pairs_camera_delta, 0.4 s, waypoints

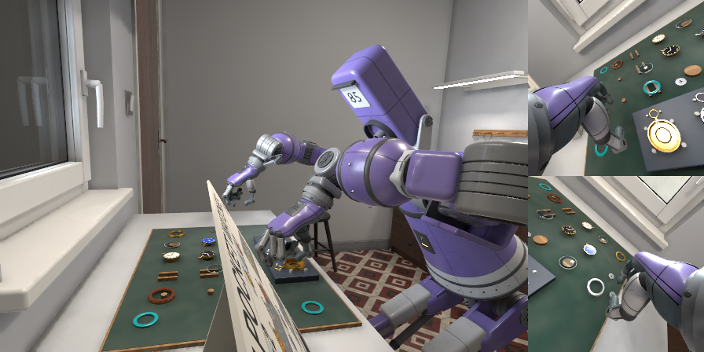R -79 101 992, -3 99 14, -93 2 -38, 15, tips 18 26 106, 17 69 108, 6 44 74, -10 40 66. L 43 181 625, -2 99 15, 92 -4 40, 33, tips 15 -14 109, 15 -80 110, 6 -43 74, -10 -40 66. Base. Camera 1114, 3 -99 -15

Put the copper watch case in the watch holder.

R: rotation rx=+0.1 ry=+0.0 rz=+0.0 grip=+1 thumb thumb_x=+0 thumb_y=+0 thumb_z=+0 index index_x=+0 index_y=+0 index_z=+0 middle middle_x=+0 middle_y=+0 middle_z=+0 ring ring_x=+0 ring_y=+0 ring_z=+0 | L: position x=-28 y=+20 z=-69 rotation rx=-0.7 ry=+29.4 rz=+4.4 grip=-1 thumb thumb_x=+0 thumb_y=+0 thumb_z=+0 index index_x=+0 index_y=+0 index_z=+0 middle middle_x=+0 middle_y=+0 middle_z=-1 ring ring_x=+0 ring_y=+0 ring_z=+0 | base forward=+0 left=+0 turn_left=+0.0
